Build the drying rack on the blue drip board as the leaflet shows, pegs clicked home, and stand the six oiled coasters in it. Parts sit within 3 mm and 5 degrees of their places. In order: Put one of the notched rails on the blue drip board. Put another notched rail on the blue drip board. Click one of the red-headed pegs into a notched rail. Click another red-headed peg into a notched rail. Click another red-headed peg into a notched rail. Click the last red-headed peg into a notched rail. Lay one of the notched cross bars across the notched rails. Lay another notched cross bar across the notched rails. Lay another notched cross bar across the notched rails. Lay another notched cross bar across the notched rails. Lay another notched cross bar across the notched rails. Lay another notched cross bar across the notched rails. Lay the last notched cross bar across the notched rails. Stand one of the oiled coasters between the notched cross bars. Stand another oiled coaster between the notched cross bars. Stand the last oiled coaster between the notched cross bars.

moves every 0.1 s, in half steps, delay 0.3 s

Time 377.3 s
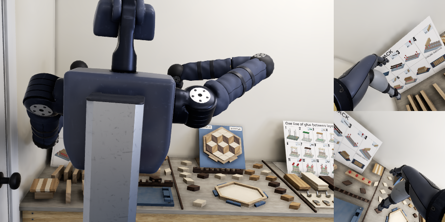C513 R509576570500600500492500600096t515488623i521606624m504606625r487607622l472604602e589513526 L414583593500600500508500400096t515512623i521394624m504394625r487393622l472396602e395597525

hold
L512506500
L532516498
L552524498500510500500
L568530500500526500500e498508492
L568532498500542500500e490506490
L556530498500550500500e496508490
L550526498500554498500
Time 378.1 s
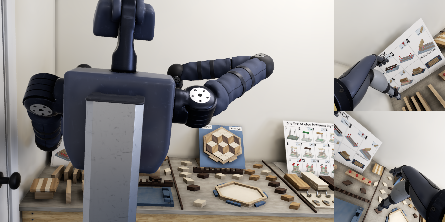C513 R509576570500600500492500600096t515488623i521606624m504606625r487607622l472604602e589513526 L423587593500600500502500400096t515512623i521394624m504394625r487393622l472396602e398599525

L548524498500554498500
L552526500500554498500
L558528500500552498500
L554526498502538498500
L546520498502518500500e498496504
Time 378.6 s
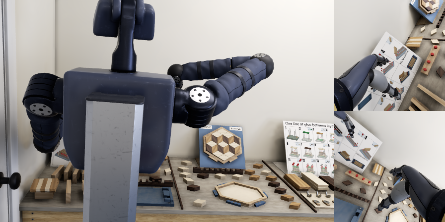C513 R509576570500600500492500600096t515488623i521606624m504606625r487607622l472604602e589513526 L439595592500600500455500411096t515512623i521394624m504394625r487393622l472396602e397601523

L530514498500506500500e490492504
L512506500
hold
hold
L500500500
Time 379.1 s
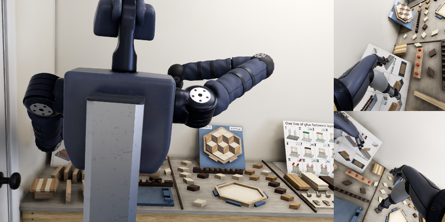C513 R509576570500600500492500600096t515488623i521606624m504606625r487607622l472604602e589513526 L451600592500600500435500424096t515512623i521394624m504394625r487393622l472396602e398600524

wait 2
R500494500 L500494498
R500480500e500482500 L500482498e500482500
R500464498e500464500 L500464500e500464500
R500454498e500456500 L500454500e500454502
R500448498e500456498 L500448498e500454504
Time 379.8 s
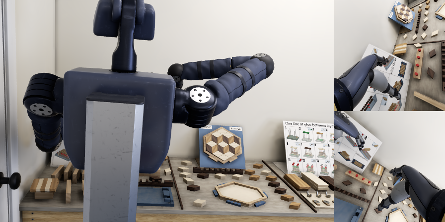C513 R509575570500600500492500600096t515488623i521606624m504606625r487607622l472604602e589512526 L451599592500600500435500424096t515512623i521394624m504394625r487393622l472396602e398600524

R500452500e500456498 L500452500e500456502
R500458500e500458500 L500458500e500458500
R500466500e500460502 L500468500e500462496
R500482500e498472504 L500482500e498474494
hold
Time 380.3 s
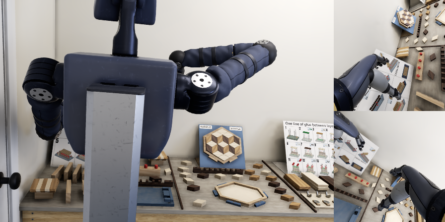C513 R509562570500600500492500600096t515488623i521606624m504606625r487607622l472604602e589501525 L451586592500600500435500424096t515512623i521394624m504394625r487393622l472396602e398588525

hold
hold
hold
hold
B500500498
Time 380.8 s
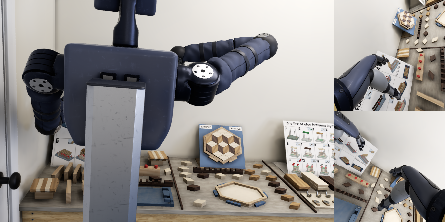C513 R509558570500600500492500600096t515488623i521606624m504606625r487607622l472604602e589495526 L451583592500600500435500424096t515512623i521394624m504394625r487393622l472396602e398583524

B500500492
B500500482
B500500473
B500500466
B500500459
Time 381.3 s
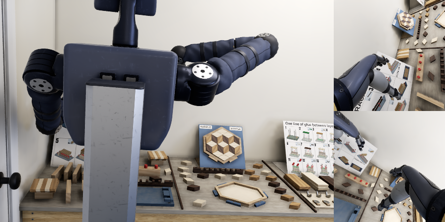C513 R511558570500600500494500600096t515488623i521606624m504606625r487607622l472604602e589495525 L453583593500600500434500425096t515512623i521394624m504394625r487393622l472396602e398583525

B500500451
R502498498 L502498500 B500500445
B500500439
R502500498 L502500498 B500500434
L502500498 B500500429
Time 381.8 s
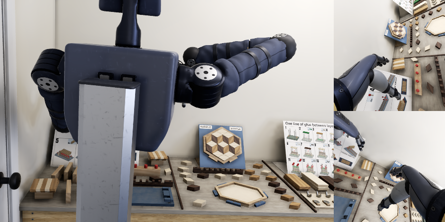C513 R528558563500600500510500600096t515488623i521606624m504606625r487607622l472604602e598495508 L475583595500600500423500436096t515512623i521394624m504394625r487393622l472396602e409583535

B500500426
B500500423
L500498498 B500500421
B500500420
B500500419
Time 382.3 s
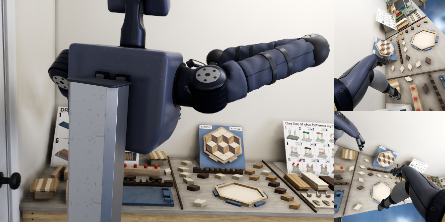C513 R556558545500600500536500593096t515488623i521606624m504606625r487607622l472604602e608495474 L513583590500600500409500459096t515512623i521394624m504394625r487393622l472396602e433583550

B500500420
B500500422
B500500425
L498500500 B500500428
B500500433
